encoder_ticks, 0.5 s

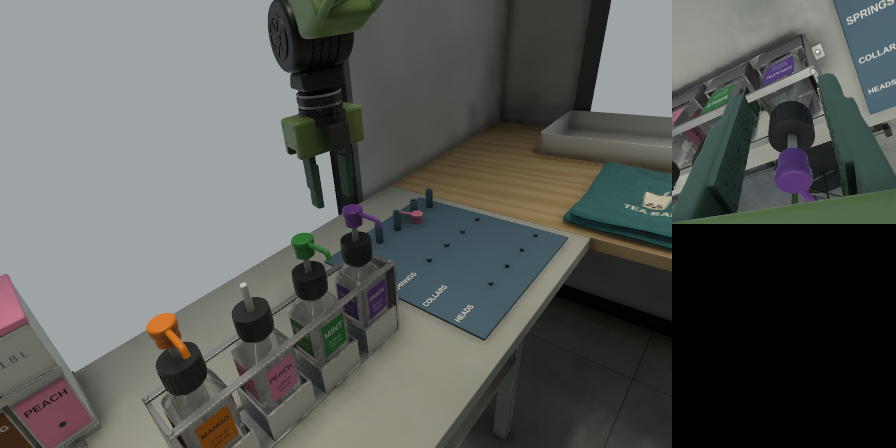R joints 1 39 81 1 60 -4, 948 -17 227, 0 1 -100, 4 -100 -1, 46. Torso joints 543. Base. Camera 439 239 500, 78 -39 -49, -51 -85 -13
2062,2488,2973,2054,2734,2003,46,543,0,0,2048

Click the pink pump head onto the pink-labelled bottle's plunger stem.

2142,2571,2872,2051,2750,1893,46,543,0,0,2048
